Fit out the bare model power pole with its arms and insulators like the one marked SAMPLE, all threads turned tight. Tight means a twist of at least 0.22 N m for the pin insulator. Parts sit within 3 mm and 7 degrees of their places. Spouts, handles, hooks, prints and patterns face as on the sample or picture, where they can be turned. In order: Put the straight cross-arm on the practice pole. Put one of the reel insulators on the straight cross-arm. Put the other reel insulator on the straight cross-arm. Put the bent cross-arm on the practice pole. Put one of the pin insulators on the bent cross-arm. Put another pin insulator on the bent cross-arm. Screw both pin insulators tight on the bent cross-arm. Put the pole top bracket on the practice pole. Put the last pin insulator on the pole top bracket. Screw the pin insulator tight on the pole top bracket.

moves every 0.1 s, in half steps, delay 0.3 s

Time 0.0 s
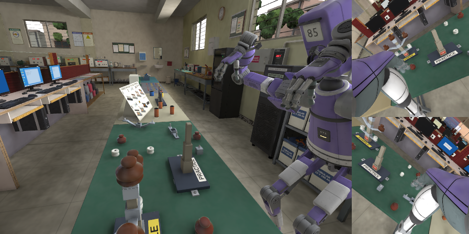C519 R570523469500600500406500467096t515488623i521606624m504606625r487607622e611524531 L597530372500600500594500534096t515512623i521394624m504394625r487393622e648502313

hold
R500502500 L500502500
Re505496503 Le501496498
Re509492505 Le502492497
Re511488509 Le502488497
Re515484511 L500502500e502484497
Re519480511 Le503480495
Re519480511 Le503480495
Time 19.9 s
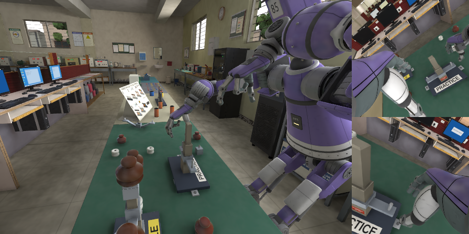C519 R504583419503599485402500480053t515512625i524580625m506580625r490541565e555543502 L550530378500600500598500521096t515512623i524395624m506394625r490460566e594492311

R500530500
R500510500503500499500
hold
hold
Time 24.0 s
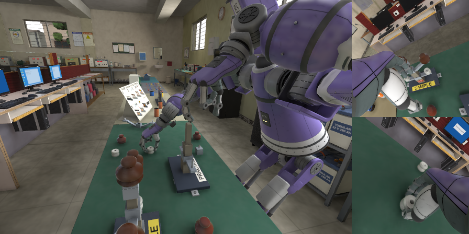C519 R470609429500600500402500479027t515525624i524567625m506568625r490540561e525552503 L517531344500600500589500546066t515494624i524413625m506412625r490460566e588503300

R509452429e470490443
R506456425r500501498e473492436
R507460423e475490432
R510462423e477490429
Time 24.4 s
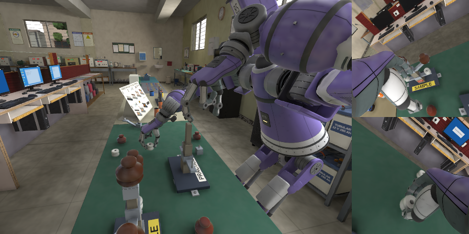C519 R471599422500600500402500479027t515525624i524567625m506568625r490541558e521549499 L517531344500600500589500546066t515494624i524413625m506412625r490460566e588504300

R516462421e479488428
R521462424
R529460429
R538458434
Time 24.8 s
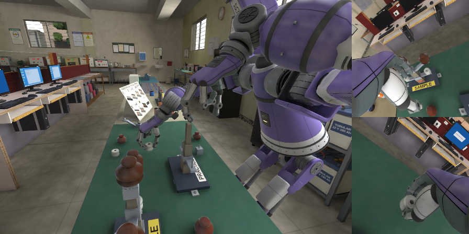C519 R472590405500600500402500479027t515525624i524567625m506568625r490542556e515548484 L517531344500600500589500546066t515494624i524413625m506412625r490460566e588503300

R548458442
R558458448
R564460461e497484457
R570460467e493470464
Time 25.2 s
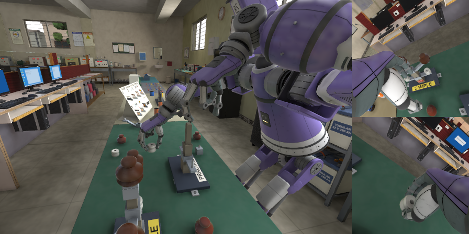C519 R478582390500600500402500479027t515525624i524567625m506568625r490542556e513545470 L517531344500600500589500546066t515494624i524413625m506412625r490460566e588504300

R572464475e489450471
R578466478e489434468
R581474480e491436467
R578488481e499448462
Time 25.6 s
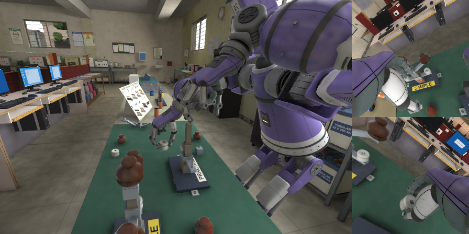C519 R492573381500600500402500479027t515525624i524567625m506568625r490542556e512541460 L517531344500600500589500546066t515494624i524413625m506412625r490460566e588504300

R570514483e502462464
R555538485e506486469
R533550491e507512481
R514544496e504520493
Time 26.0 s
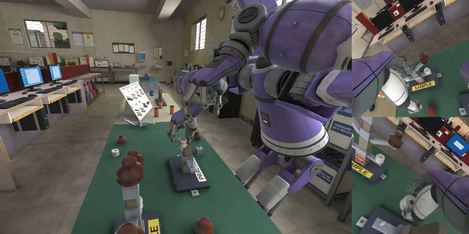C519 R509568376500600500402500479027t515525624i524567625m506568625r490542556e510528453 L517531344500600500589500546066t515494624i524413625m506412625r490460566e588504300

R503526499
hold
hold
hold
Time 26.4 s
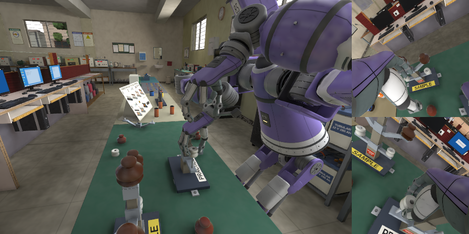C519 R517577374500600500402500479027t515525624i524567625m506568625r490542556e511529449 L517531344500600500589500546066t515494624i524413625m506412625r490460566e588504300

R500508500
R500514500501500503500
R500514500
R501512498
R501512498
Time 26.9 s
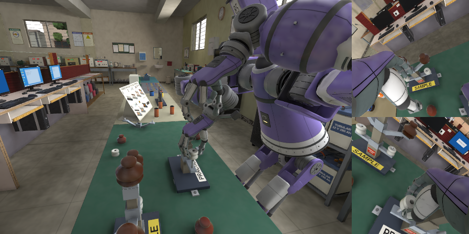C519 R517579374500600500402500479027t515525624i524567625m506568625r490542556e511530449 L517531344500600500589500546066t515494624i524413625m506412625r490460566e588504300

R500514500
R500520500
R500526500
R500526500
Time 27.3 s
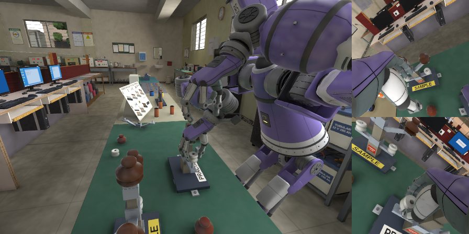C519 R517582374499600500402499479027t515525624i524567625m506568625r490542556e512531448 L517531344500600500589500546066t515494624i524413625m506412625r490460566e588504300

R500522500
R500516500
R500510500
hold
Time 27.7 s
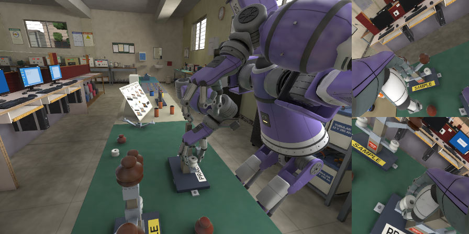C519 R517587374499600500402499479027t515525624i524567625m506568625r490542556e512534448 L517531344500600500589500546066t515494624i524413625m506412625r490460566e588504300

hold
hold
Rt501509498i499495499m500495498
R500496500t500501500i500499500m500499500
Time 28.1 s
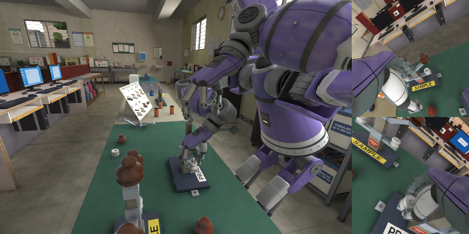C519 R517590374499600500402499479027t515525624i524567625m506568625r490542556e513536448 L517531344500600500589500546066t515494624i524413625m506412625r490460566e588504300

R500490500t500499500i500501500m500501500
R500482500t500499500i500502500m500502500
R500460500t500499500i500503500m500503500e496474500
R495438501t500498500i500503500m500503500e493460500
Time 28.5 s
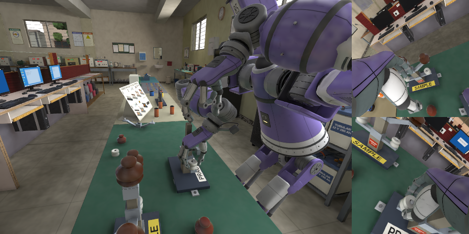C519 R517589374499600500402499479028t515524624i524567626m506568626r490542556e513536449 L517531344500600500589500546066t515494624i524413625m506412625r490460566e588504300

R475422507t500492500i500508500m500508500r500499504e490452510
R451426513i500509500m500508500r500499505
R423452520r500499506
R405486524i499503500r500499506
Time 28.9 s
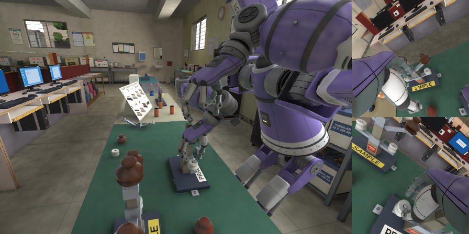C519 R517581374499600500402499479033t515523625i524570626m506571626r490542556e512531449 L517531344500600500589500546066t515494624i524413625m506412625r490460566e588503300

R397510526e492498549
R397524526e495504544
R398530529500500500500r500500502e497508537
R401532531r500500501e499512534
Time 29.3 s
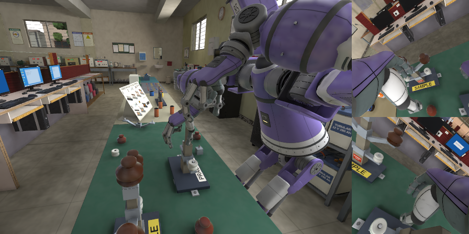C519 R502570378499600500402499479048t515515625i524578626m506579626r490541563e509525457 L517531344500600500589500546066t515494624i524413625m506412625r490460566e588504300

R401532535e500514532
R407530541e501512531
R406532550e501512531
R412532553
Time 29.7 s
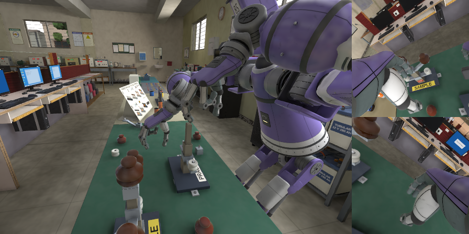C519 R480576384500600501402500479049t515515625i523579626m506579626r490540566e508526465 L517531344500600500589500546066t515494624i524413625m506412625r490460566e588504300

R415532559
R416532565
R420532567498500499500
R421530568
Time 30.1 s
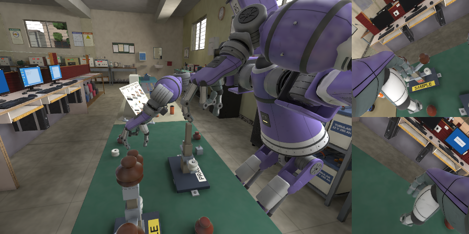C519 R460583394500600501402500479049t515515625i523579626m506579626r490540566e508529471 L517531344500600500589500546066t515494624i524413625m506412625r490460566e588504300

R423530569e504508509
R426528568e501506498
R437524556
R452520544
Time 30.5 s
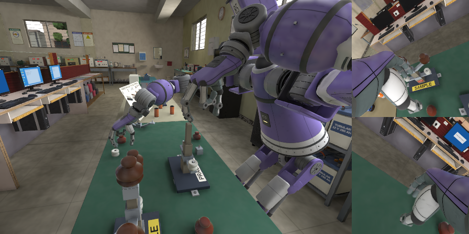C519 R442590408501600500402501479049t515515625i523579626m506579626r490540566e509532475 L517531344500600500589500546066t515494624i524413625m506412625r490460566e588504300

R473510523
hold
hold
hold
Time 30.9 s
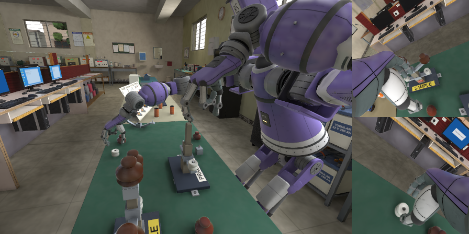C519 R429595420501600500402501479049t515515625i523579626m506579626r490540566e510534473 L517531344500600500589500546066t515494624i524413625m506412625r490460566e588503300

R501524498t500503500i500497500m500496500
R501548498t500505500i500495500m500494500
R503558499t500505500i500495500
R500552500t500505500i500494500m500494500
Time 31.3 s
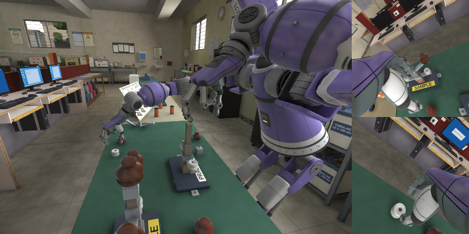C519 R427595422500600500402500479049t515515625i523579626m506579626r490540566e510534473 L517531344500600500589500546066t515494624i524413625m506412625r490460566e588503300

R500540500t500505500i500494500m500494500
R500524500t500505500i500494500m500494500
R500510500t500505500i500494500m500494500
Rt500500499i500494500m500499500
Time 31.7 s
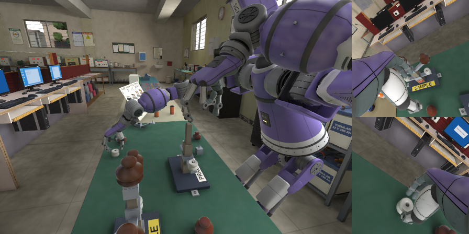C519 R428606421500600500402500479038t515520625i523573626m506573626r490540566e511540469 L517531344500600500589500546066t515494624i524413625m506412625r490460566e588503300

Rt500505499i500498499m500498499
Rt501512497i499496498m500495497r500500498
Rt501518496i499495498m500493497r500500497
Rt501514497i499495499m500495498
